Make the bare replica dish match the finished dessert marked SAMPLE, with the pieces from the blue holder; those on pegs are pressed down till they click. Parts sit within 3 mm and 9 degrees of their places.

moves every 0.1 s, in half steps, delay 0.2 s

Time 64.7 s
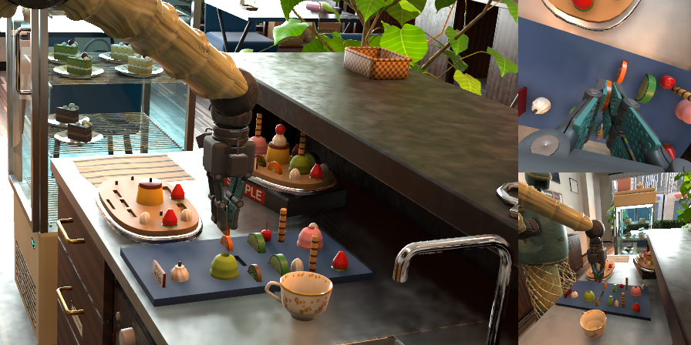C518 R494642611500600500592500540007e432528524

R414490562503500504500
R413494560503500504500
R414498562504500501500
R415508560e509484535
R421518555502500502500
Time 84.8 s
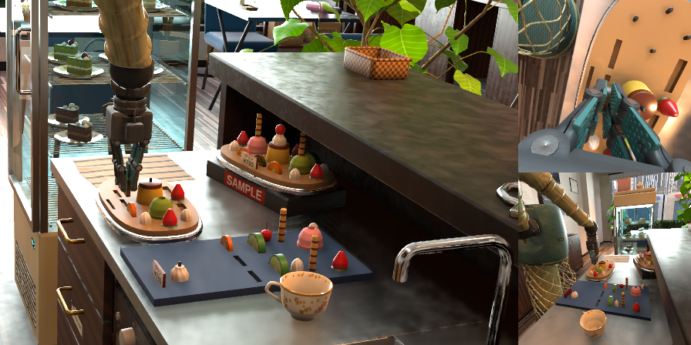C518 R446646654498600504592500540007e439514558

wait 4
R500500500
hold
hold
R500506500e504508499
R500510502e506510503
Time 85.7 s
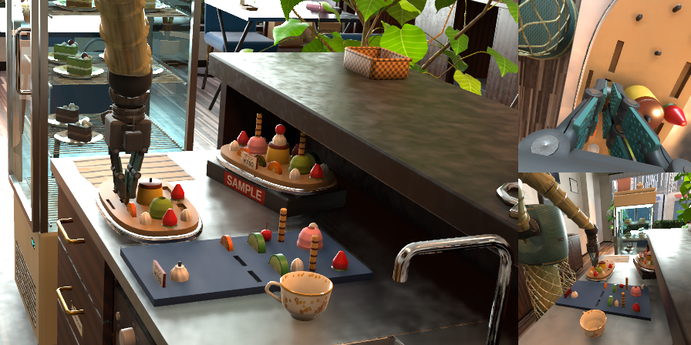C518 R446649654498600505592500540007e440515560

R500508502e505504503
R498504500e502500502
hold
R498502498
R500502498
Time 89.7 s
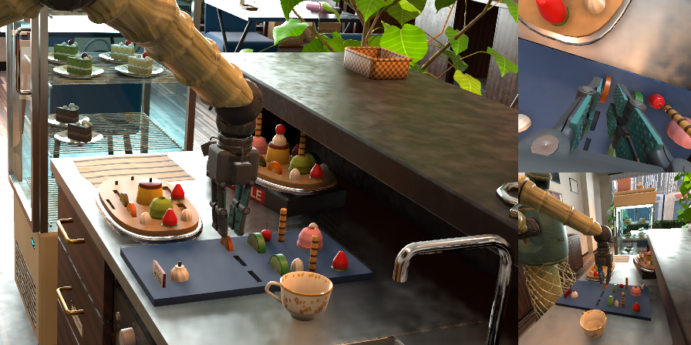C518 R498650618500600499591500540019e439531535

R500506500
R500518500
R498524502
R498526502
R500522500
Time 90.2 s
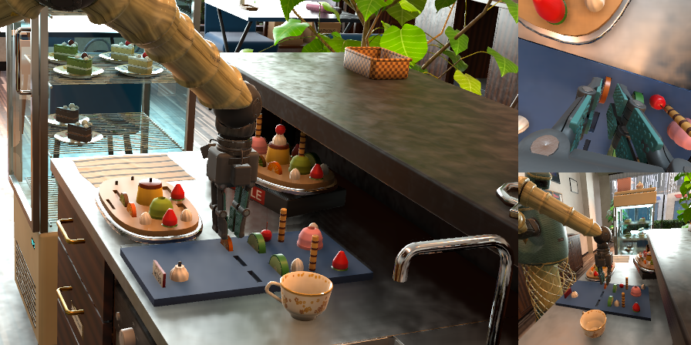C518 R498652618500600499591500540019e440531535

R500512500
R500504500
hold
R500500502500500500481
hold
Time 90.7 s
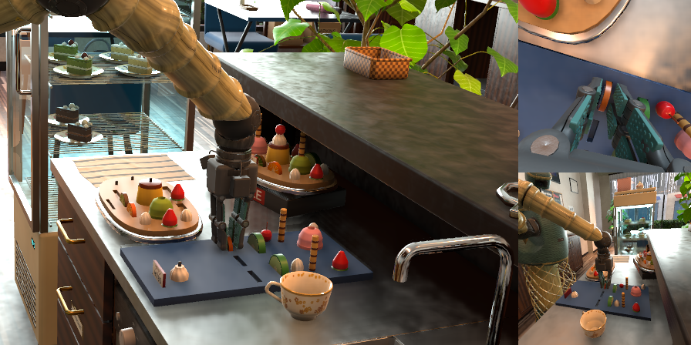C518 R498657618500600499591500540019e441533536

R498500500
hold
hold
hold
R500496500e499504494
R500482502e495498491
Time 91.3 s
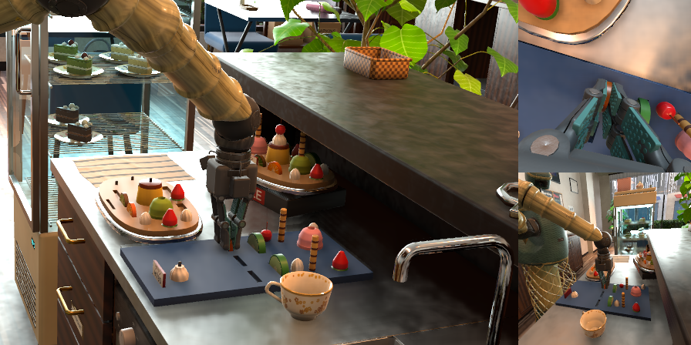C518 R498657618500600499591500540007e441533536

R496468503
R487450506
R472438514
R451440523e476464489
R432450534502500502500
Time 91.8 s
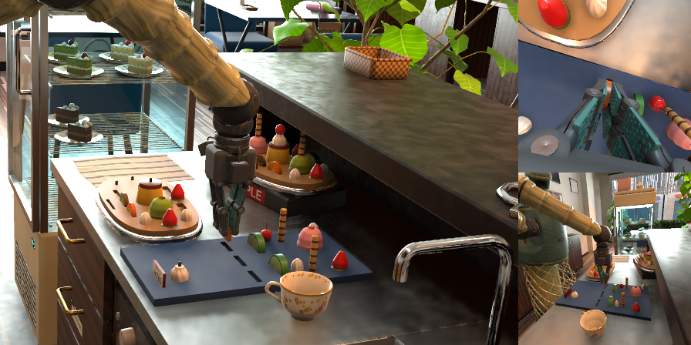C518 R495647620501600500591500540007e438528534

R419464543
R414474550
R411484559502500502500e495472523
R412490563e500478530
R416496566503502504500e506478542
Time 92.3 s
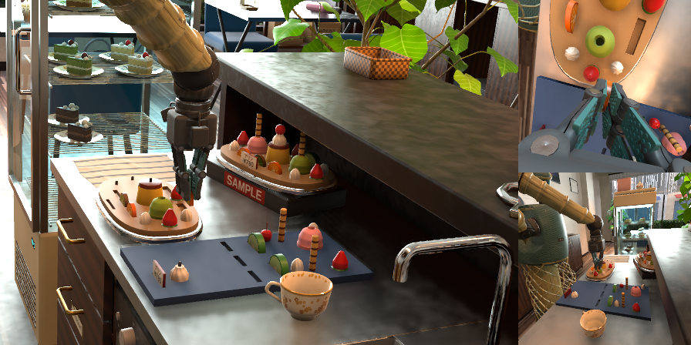C518 R476637630501600501591499540007e433519535

R421498569e509478551
R423502575502500502500e512480561
R426508579504500501500e514482573
R430516580e519488580
R438524579e522496584
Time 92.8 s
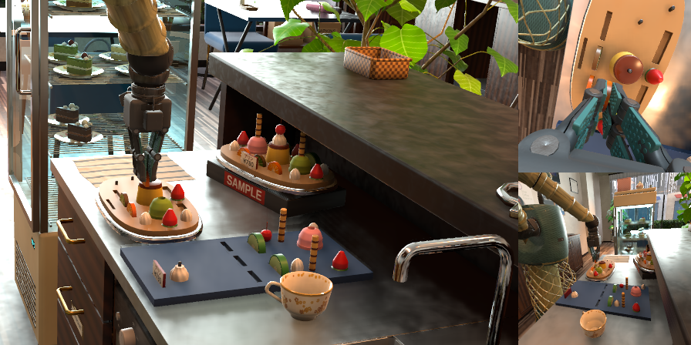C518 R454637649499600502592500540007e435512548

R453536567502500502500
R466544547
R483542526
R493534511
R498518502
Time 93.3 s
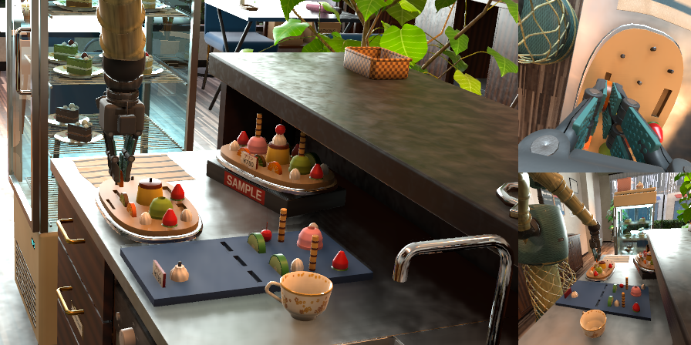C518 R440647667499600504592500540007e441512573

R500504500502500500500
hold
hold
R500504502
R498510502
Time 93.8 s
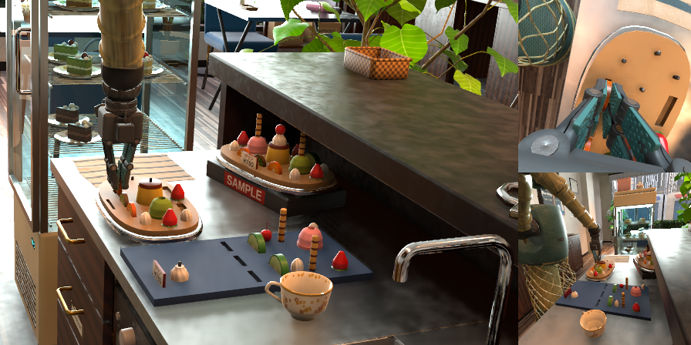C518 R440649667499600505592499539007e442513574

hold
R498504500
R498502498
R498502498
R500502498
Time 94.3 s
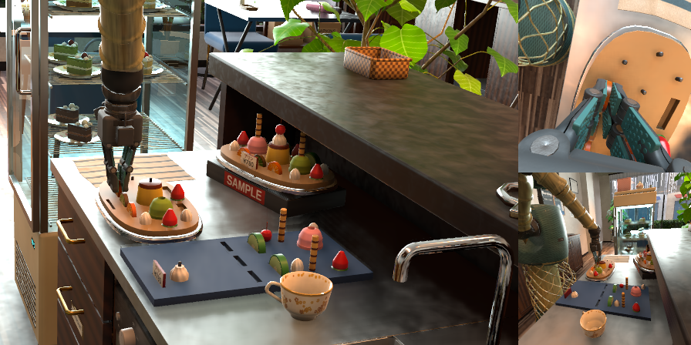C518 R440651667499600505592499540007e442514575

R502504498
R502510502494500499500e505502520
R501512504489500495500e503498538
R499510504e500496530
R498504502498500498500
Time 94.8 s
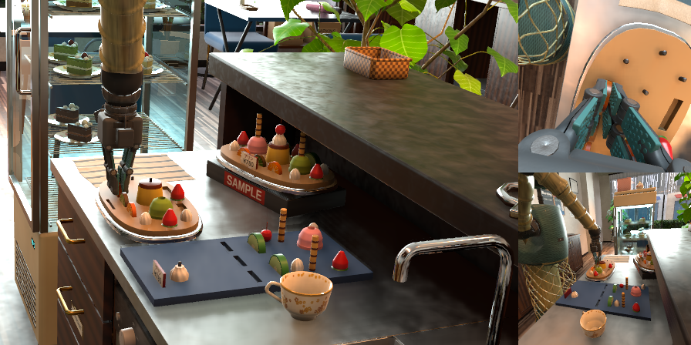C518 R440653667500600501592500539007e443514579

hold
hold
R500504500500500500512
hold
R500502500
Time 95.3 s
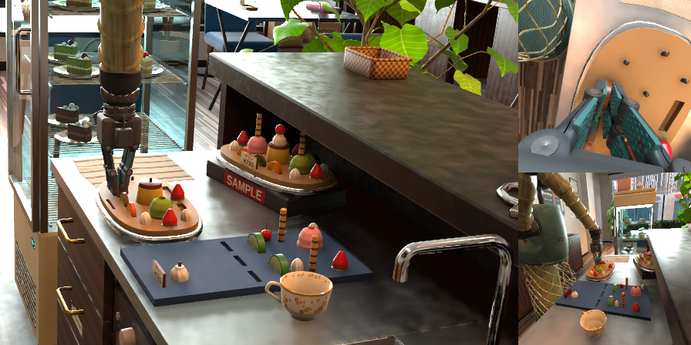C518 R440653668501600499592499539012e442513581

hold
hold
R500498500
R500490500
R500474498
R501456494500504500500
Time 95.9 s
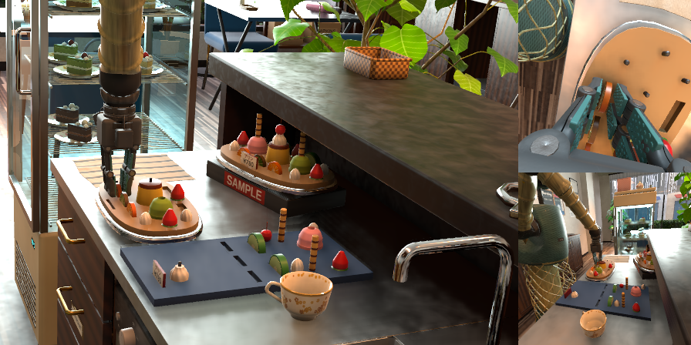C518 R440653667501600500592499539019e442513581

R506442485500508500500e478476457
R512440470500514500500e476476441
R522446453500522502500
R528460440500528502524
R533476431498532500500
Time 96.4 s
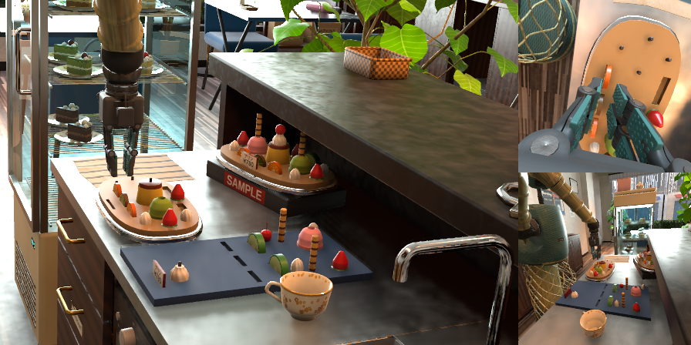C518 R443638661501600500596499529019e436506567

R534488427498536500500e473492437
R534498425498538500500e477500437
R534506425500536500500e480502442
R534510425500536500500e481502448
R536512424498536500500e479502452
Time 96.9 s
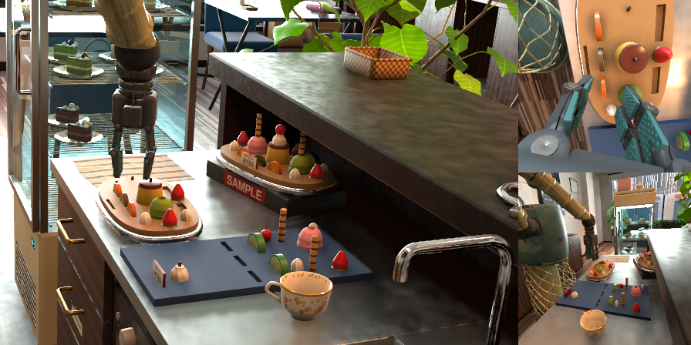C518 R451635642500600500600500499043e430504552

R536512424498536498500e479504452
R534512425498536498500e480506454
R536512424498536500500
R536514424500536500500
R534514427500536498500e480506460
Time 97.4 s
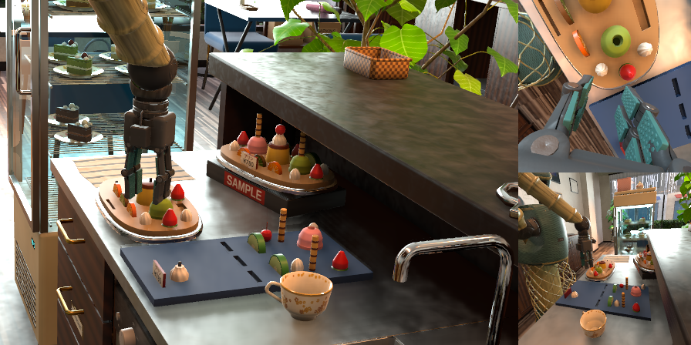C518 R461638621500600500593500465043e424505537

R534514425498536498500e483508462
R534514425498536500500e483510466
R534516425498538500500e483510466
R534516425498536500500e485512468
R535518429498534498500e488510473
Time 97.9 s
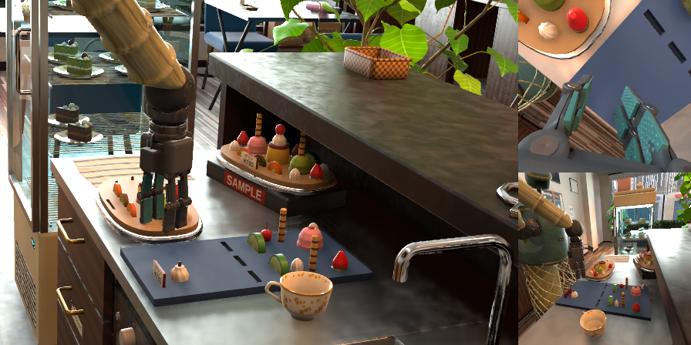C518 R471643598500600500573500432043e417509522

R532520435500532498500
R523520448500526500500
R514518468498516500500
R508514485498508498500
hold
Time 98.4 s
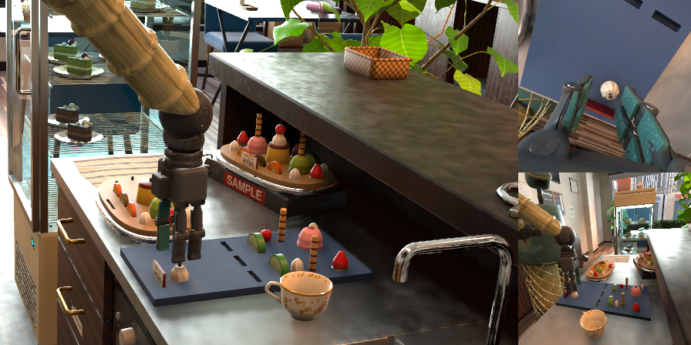C518 R479649582500600500553500415043e416513517

hold
R498500500
hold
hold
hold
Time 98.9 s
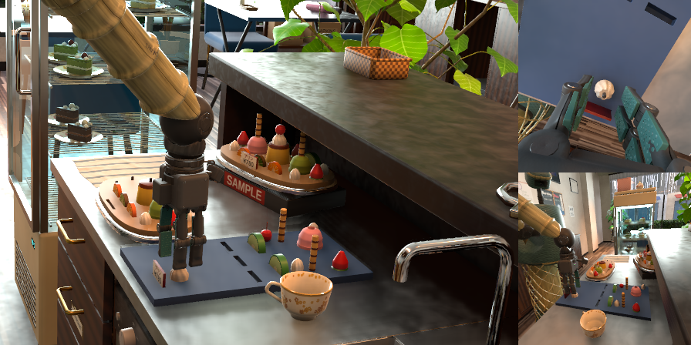C518 R479650581501600500552499414043e416512517

R500498502
R501498504
hold
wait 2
R498512500
R498526500
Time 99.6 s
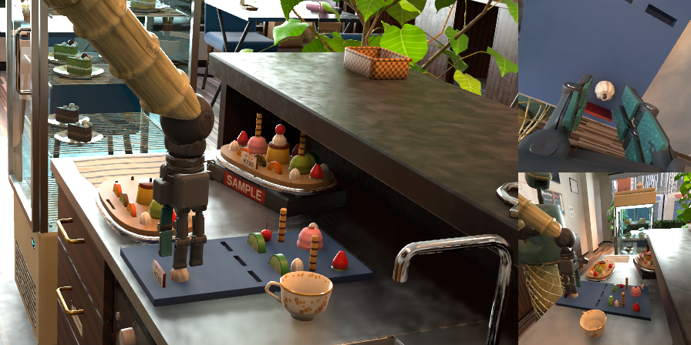C518 R479649581501600500552499414043e416512517

R500530500e516518502
R500526502
R500518500
R500510500
hold
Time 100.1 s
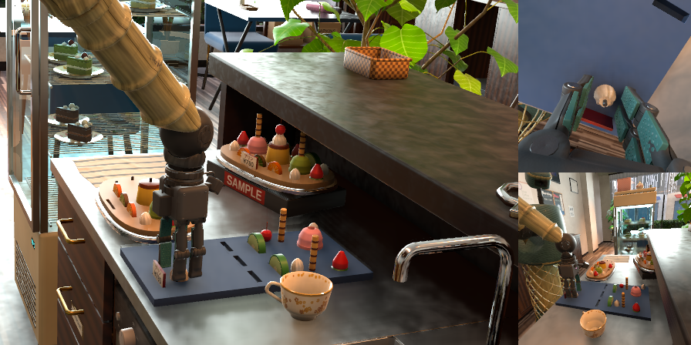C518 R479655581501600500552499414043e419515518

hold
R498500502500500500475
R498500502
hold
R500498500
